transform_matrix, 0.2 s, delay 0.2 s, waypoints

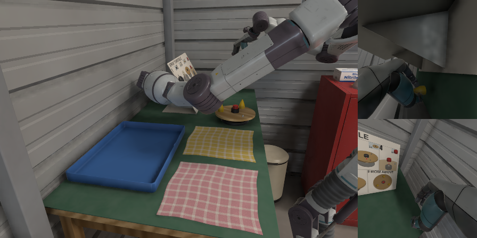R 687 -212 1042, 0 0 -100, 97 -23 0, 45, tips 21 26 153, 30 91 154, 6 91 154. L 930 236 871, 70 -22 -67, 7 97 -25, 7, tips 21 -39 153, 24 -77 154, 9 -56 79. Base. Camera -223 1027 1290, 72 -58 -38, -64 -77 -3
right matrix: 0.231 0.973 -0.001 0.687 0.973 -0.231 0.000 -0.212 0.000 -0.001 -1.000 1.042; gripper: 0.045; thumb: 0.021 0.026 0.153; index: 0.030 0.091 0.154; middle: 0.006 0.091 0.154
left matrix: -0.707 0.070 0.704 0.930 -0.126 0.967 -0.223 0.236 -0.696 -0.246 -0.675 0.871; gripper: 0.007; thumb: 0.021 -0.039 0.153; index: 0.024 -0.077 0.154; middle: 0.009 -0.056 0.079
base: 0.000 0.000 0.000

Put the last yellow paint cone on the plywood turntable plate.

right matrix: 0.227 0.974 -0.004 0.687 0.974 -0.227 -0.002 -0.213 -0.003 -0.004 -1.000 1.043
left matrix: -0.710 0.064 0.701 0.878 -0.134 0.965 -0.224 0.299 -0.691 -0.252 -0.677 0.881; gripper: 0.000; thumb: 0.022 -0.047 0.151; index: 0.025 -0.069 0.152; middle: 0.009 -0.055 0.079
base: 0.000 0.000 -0.001
